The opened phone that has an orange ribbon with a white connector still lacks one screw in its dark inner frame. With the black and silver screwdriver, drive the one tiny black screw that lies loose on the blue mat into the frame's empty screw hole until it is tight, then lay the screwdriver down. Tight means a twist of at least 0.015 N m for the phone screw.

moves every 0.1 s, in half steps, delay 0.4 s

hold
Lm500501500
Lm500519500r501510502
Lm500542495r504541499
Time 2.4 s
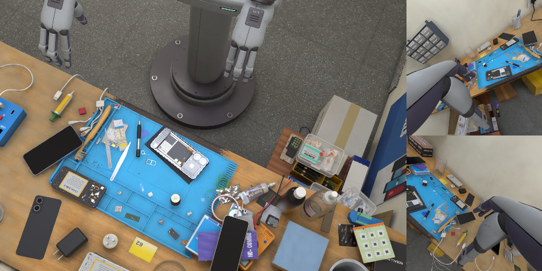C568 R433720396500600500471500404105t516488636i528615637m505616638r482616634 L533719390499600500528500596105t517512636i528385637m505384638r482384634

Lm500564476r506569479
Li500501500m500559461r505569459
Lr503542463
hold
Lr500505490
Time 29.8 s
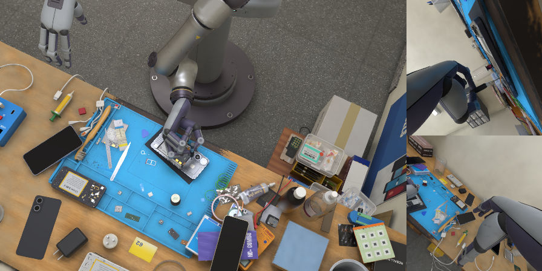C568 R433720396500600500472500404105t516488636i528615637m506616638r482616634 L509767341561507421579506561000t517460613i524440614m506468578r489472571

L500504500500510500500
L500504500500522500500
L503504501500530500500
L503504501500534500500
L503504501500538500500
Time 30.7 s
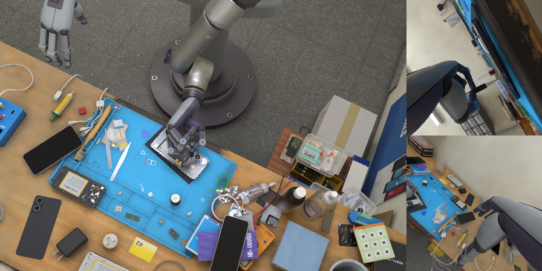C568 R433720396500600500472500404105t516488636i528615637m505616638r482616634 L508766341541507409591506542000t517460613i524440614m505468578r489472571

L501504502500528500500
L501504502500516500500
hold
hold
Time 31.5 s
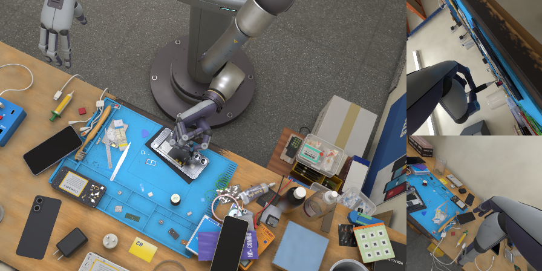C568 R433720396500600500472500404105t516488636i528615637m506616638r482616634 L507766341506507400600506507000t517460613i524440614m505468578r489472571

L503504501500538500500
L501504502500538500500
L503504501500538500500
L503504501500538500500
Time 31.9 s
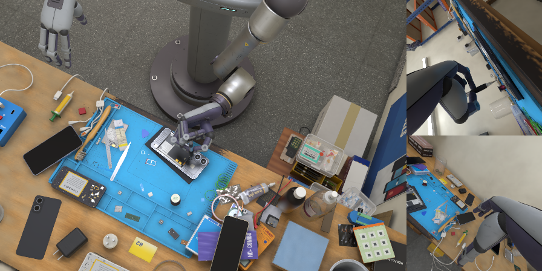C568 R433720396500600500472500404105t516488636i528615637m506616638r482616634 L507766341489507401599506489000t517460613i524440614m505468578r489472571

L503504501500534500500
L503504501502528499500
L503504501502518499500
hold
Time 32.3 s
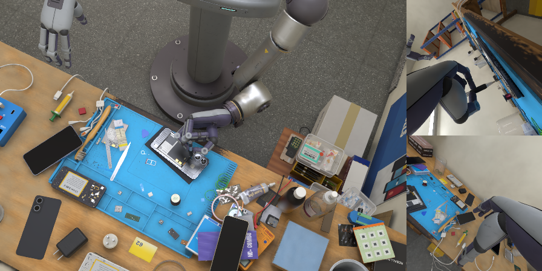C568 R433720396500600500472500404105t516488636i528615637m505616638r482616634 L506766341463506407593506463000t517460613i524440614m506468578r489472571

hold
L500504500498510501500
L499502498498522501500
L502502499500530500500
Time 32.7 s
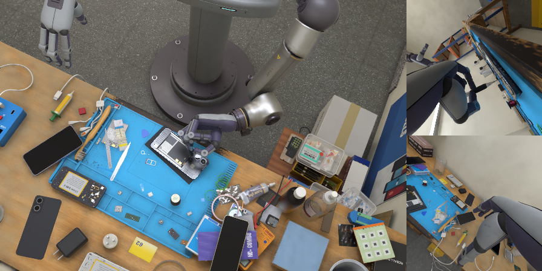C568 R433720396500600500472500404105t516488636i528615637m506616638r482616634 L505767342448507415585506448000t517460613i524440614m505468578r489472571

L502502499500536500500
L504502498500538500500
L502502499500538500500
L502502499500538500500
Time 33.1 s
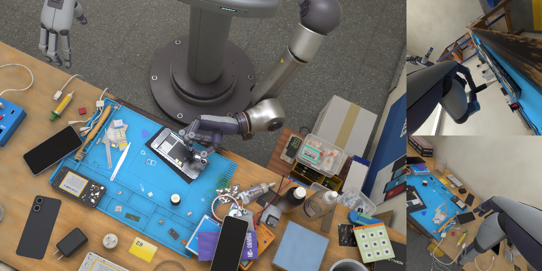C568 R433720396500600500472500404105t516488636i528615637m505616638r482616634 L505766342439507421580506440000t517460613i524440614m505468578r489472571

L502502499500536500500
L502502499500532500500
L502502499500526500500
L500502500498516501500
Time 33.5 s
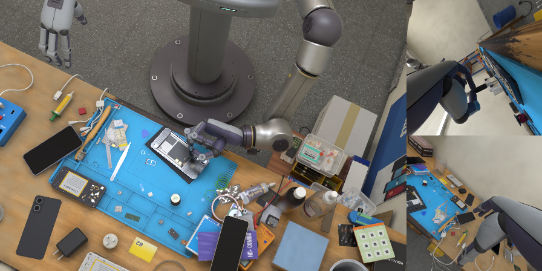C568 R433720396500600500472500404105t516488636i528615637m505616638r482616634 L504767343420507440560506420000t517460613i524440614m505468578r489472571

L500502500
hold
hold
L498498501
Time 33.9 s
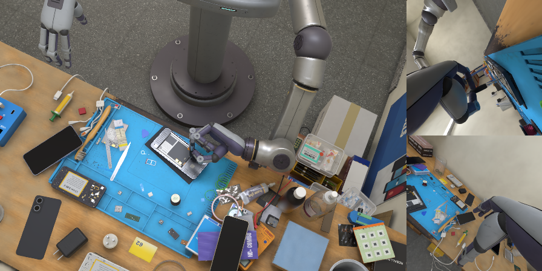C568 R433720396500600500472500404105t516488636i528615637m505616638r482616634 L505767343409508459542506409000t517460613i524440614m505468578r489472571

L498492501501496502500
L499490498501488502500
L500490496501480502500
L499492498501476502500
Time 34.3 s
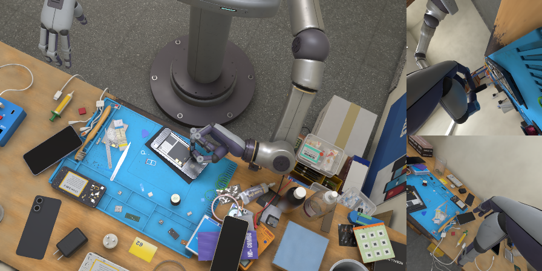C568 R433720396500600500472500404105t516488636i528615637m506616638r482616634 L505767344409507460540505409000t517460613i524440614m506468578r489472571

L500496500500474500500
L498496501500460500500
L498498501500444500500
L497500504502436499500
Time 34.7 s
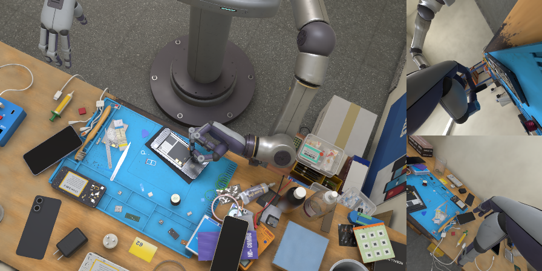C568 R433720396500600500472500404105t516488636i528615637m505616638r482616634 L505765343412506453548506412000t517460613i524440614m505468578r489472571

L499502503502432499500
L496502502501430497500
L498502501501430497500
L498502501500430500500
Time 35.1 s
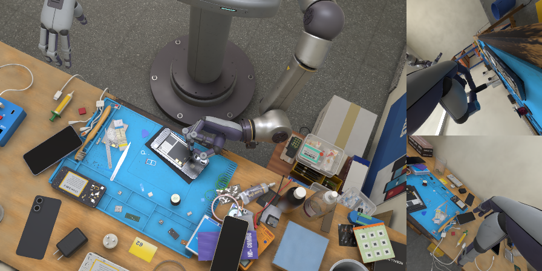C568 R433720396500600500472500404105t516488636i528615637m506616638r482616634 L505764341434506425575507434000t517460613i524440614m505468578r489472571

L497500499500428500500
L496498497499428498500
L496498497499428498500
L496498497498428501500
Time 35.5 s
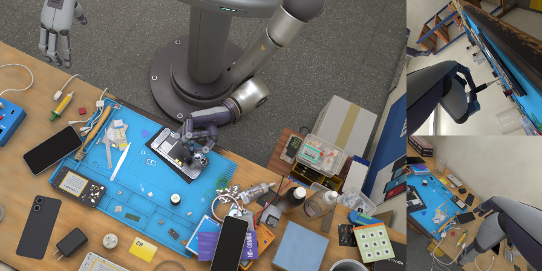C568 R433720396500600500472500404105t516488636i528615637m506616638r482616634 L507765341479507403598507479000t517460613i524440614m506468578r489472571

L495498498498428501500
L496500500498436501500i499507497
L494502501499444503500
L496502500501464502500
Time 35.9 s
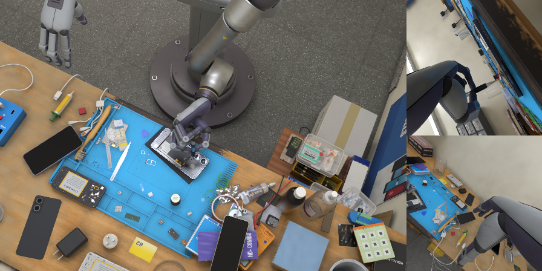C568 R433720396500600500472500404105t516488636i528615637m506616638r482616634 L509765340523507403597506524000t517460613i524440614m505468578r489472571

L496502500
hold
hold
hold
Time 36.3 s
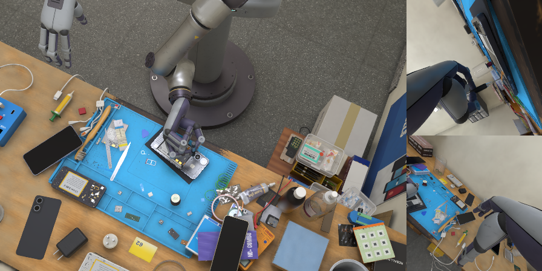C568 R433720396500600500472500404105t516488636i528615637m506616638r482616634 L510765342565507424575507565000t517460613i524440614m506468578r489472571

L501498497497498504500
L502498499496498506500
hold
L500502500
hold
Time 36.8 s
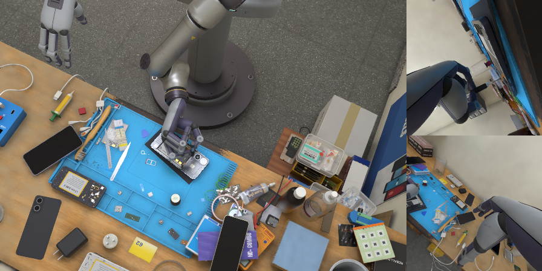C568 R433720396500600500472500404105t516488636i528615637m506616638r482616634 L510766342569507428571507570000t517460613i524440614m506468578r489472571

hold
hold
hold
hold
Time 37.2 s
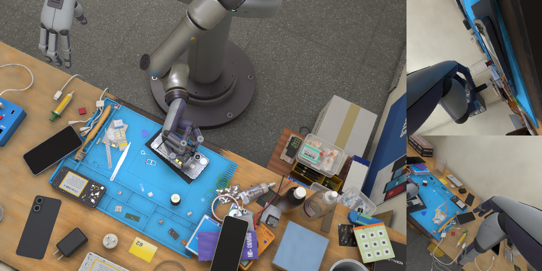C568 R433720396500600500472500404105t516488636i528615637m506616638r482616634 L510766342570508429571510570000t517460613i524440614m505468578r489472571

hold
L498502501
L498506501
L500506500
L500504500
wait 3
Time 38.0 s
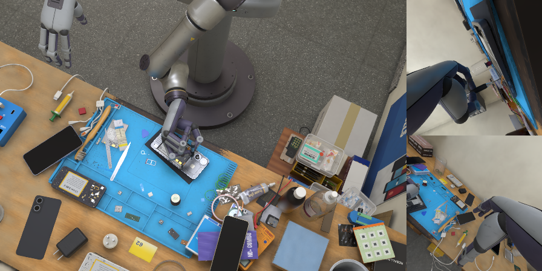C568 R433720396500600500472500404105t516488636i528615637m505616638r482616634 L510767342570508429571510570000t517460613i524440614m505468578r489472571

L501504502500510500500
L503504501500522500500
L503504501500530500500
L501504502500534500500
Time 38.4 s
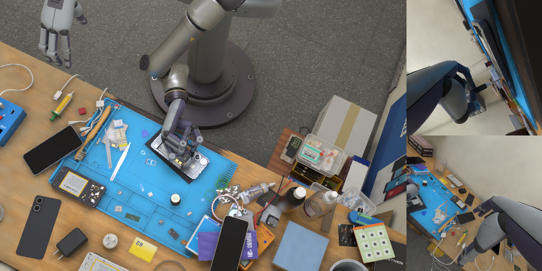C568 R433720396500600500472500404105t516488636i528615637m506616638r482616634 L510767342570508429571510570000t517460613i524440614m505468578r489472571

L503504501500534500500
L503504501500536500500
L503504501500536500500
L504504503502536499500
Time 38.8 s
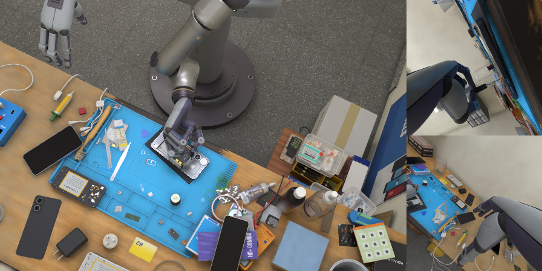C568 R433720396500600500472500404105t516488636i528615637m505616638r482616634 L509767342557508418581511557000t517460613i524439615m506468578r489472571

L501504502502536499500
L503504501500536500500
L503504501500532500500
L503504501500526500500
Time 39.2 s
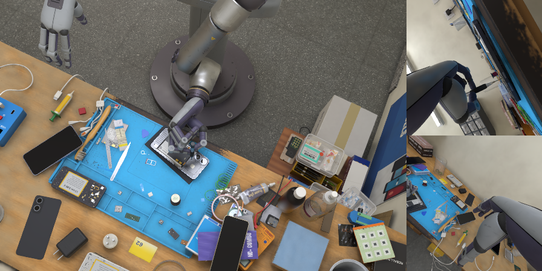C568 R433720396500600500472500404105t516488636i528615637m505616638r482616634 L509766341537507407592511538000t517460613i524439615m506468578r489472571

L501504502500516500500
hold
hold
hold
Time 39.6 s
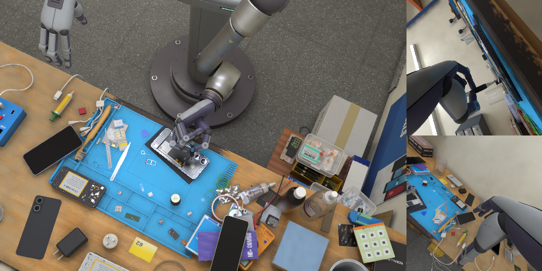C568 R433720396500600500472500404105t516488636i528615637m505616638r482616634 L508766341513508401599510514000t517460613i524439615m505468578r489472571

L500504500500512500500
L500504500500524500500
L503504501500530500500t502491492i499508495
L503504501500536500500
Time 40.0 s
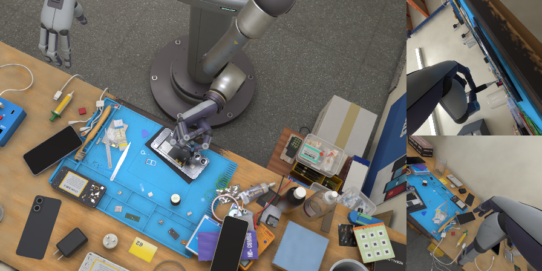C568 R433720396500600500472500404105t516488636i528615637m505616638r482616634 L508767341506507400599510507000t517460613i524439615m506468578r489472571

L503504501500538500500
L503504501502538499500
L503504501502538499500
L503504501500538500500
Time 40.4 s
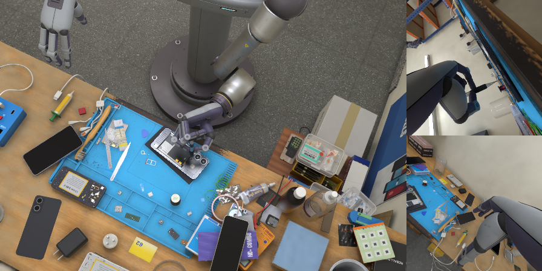C568 R433720396500600500472500404105t516488636i528615637m505616638r482616634 L507766341489507401599510490000t517460613i524439615m506468578r489472571

L503504501500534500500
L503504501500528500500
L501504502500516500500
hold
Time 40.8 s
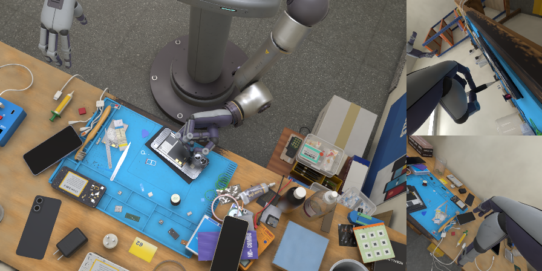C568 R433720396500600500472500404105t516488636i528615637m506616638r482616634 L506766341463507407593510464000t517460613i524439615m505468578r489472571

hold
hold
L500504500500512500500
L502504499500524500500
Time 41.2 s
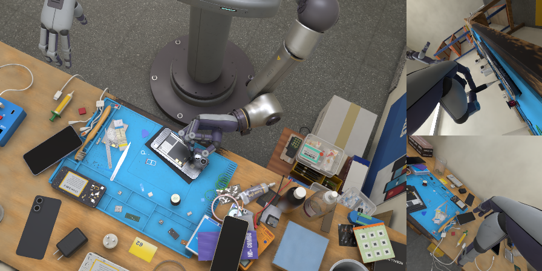C568 R433720396500600500472500404105t516488636i528615637m505616638r482616634 L506766342449507414586509449000t517460613i524439615m506468578r489472571

L504504498501530502500
L500504500501536502500
L502502499500538500500
L503502501500538500500
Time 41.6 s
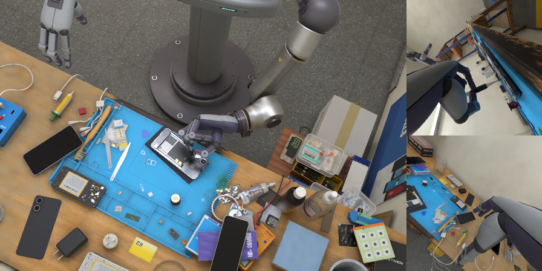C568 R433720396500600500472500404105t516488636i528615637m505616638r482616634 L506766342446507416584509447000t517460613i524439615m506468578r489472571

L502504499500538500500
L502504499500536500500
L502502499500532500500
L500502500500526500500
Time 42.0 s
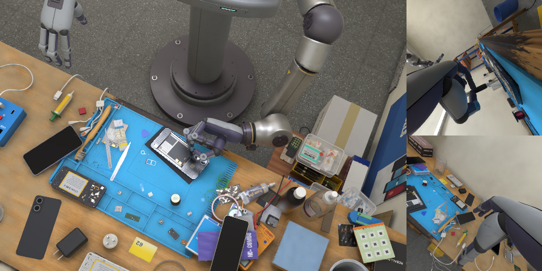C568 R433720396500600500472500404105t516488636i528615637m506616638r482616634 L505766342425507434566509425000t517460613i524439615m505468578r489472571

L500502500500516500500
hold
hold
hold
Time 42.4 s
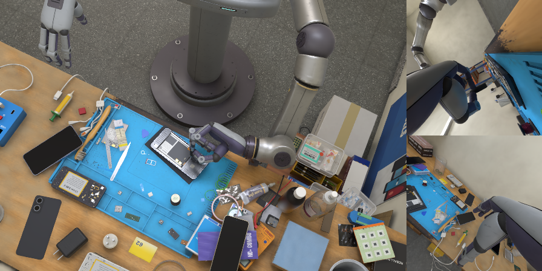C568 R433720396500600500472500404105t516488636i528615637m505616638r482616634 L505767343411508455545509411000t517460613i524439614m506468578r489472571

L498498501
L498494501
L497490499499492498500
L499490498498482496500
L500492500498478496500
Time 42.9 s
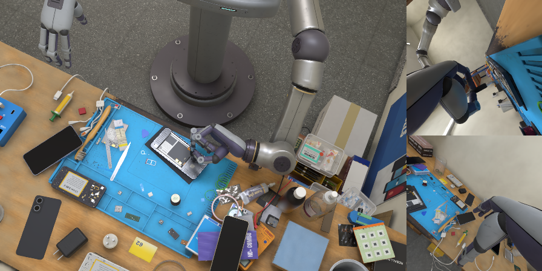C568 R433720396500600500472500404105t516488636i528615637m505616638r482616634 L505767343409508460541509409000t517460613i524439614m505468578r489472571

L498496501499476498500
L496496502498462501500
L498498501500446500500
L499500503502438499500
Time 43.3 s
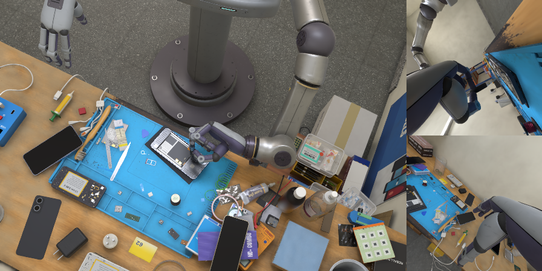C568 R433720396500600500472500404105t516488636i528615637m505616638r482616634 L505765343413509452549508413000t518460613i524440614m506468578r489472571

L499504503502438499500
L499504503499438498500
L498502501499436498500
L497500499502436499500
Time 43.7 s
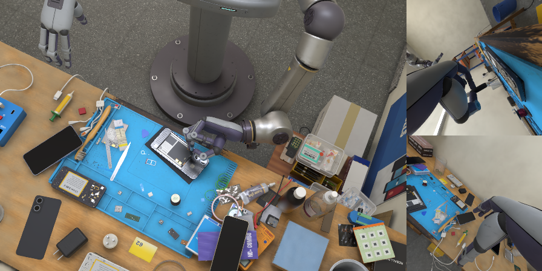C568 R433720396500600500472500404105t516488636i528615637m505616638r482616634 L505764342428508431570508429000t518460613i524440614m505468578r489472571

L499500498500436500500
L497498499500436500500
L497498499500434500500
L496496497500434500500
